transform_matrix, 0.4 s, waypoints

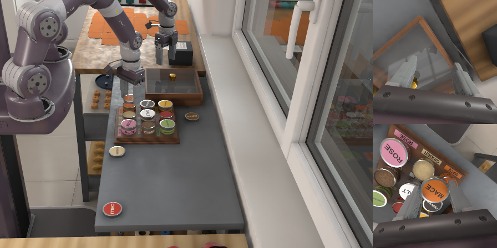R 345 67 105, -1 -1 -100, -70 71 0, 54. L 489 385 111, 0 0 -100, 70 71 0, 70. Base. Camera 376 -1296 893, 11 83 -55, 99 -9 6
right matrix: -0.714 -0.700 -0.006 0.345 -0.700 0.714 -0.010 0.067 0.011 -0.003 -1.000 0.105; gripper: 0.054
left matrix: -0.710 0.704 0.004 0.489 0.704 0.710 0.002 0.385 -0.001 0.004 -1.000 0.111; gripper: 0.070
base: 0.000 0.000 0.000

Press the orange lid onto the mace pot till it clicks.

right matrix: -0.708 -0.706 -0.008 0.339 -0.706 0.708 -0.003 0.098 0.008 0.003 -1.000 0.095; gripper: 0.045
left matrix: -0.710 0.704 0.003 0.489 0.704 0.710 0.001 0.385 -0.002 0.003 -1.000 0.111
